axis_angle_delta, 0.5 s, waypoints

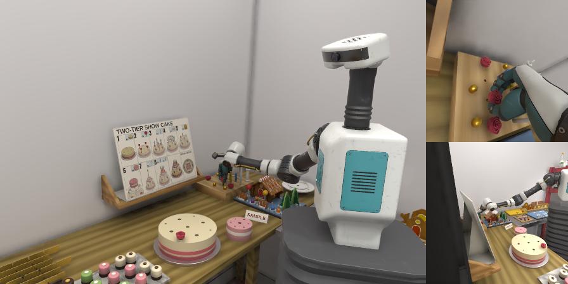R 431 -738 86, 4 -6 -100, 47 -88 7, 22, tips 15 27 124, 24 64 126, 6 65 125, -10 40 61, -21 40 55. Base. Camera 219 850 691, 17 -96 -25, -98 -18 4

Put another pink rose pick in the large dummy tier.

position: 1.2 10.2 3.5; rotation: 0.00 0.00 1.00 17.6; gripper: 0.8; thumb: 0.2 1.5 -0.3; index: -0.1 -0.8 -0.2; middle: 0.0 -0.5 -0.2; ring: 0.0 0.1 -0.4; little: 0.0 0.1 -0.4
base: 0.0 0.0 0.1
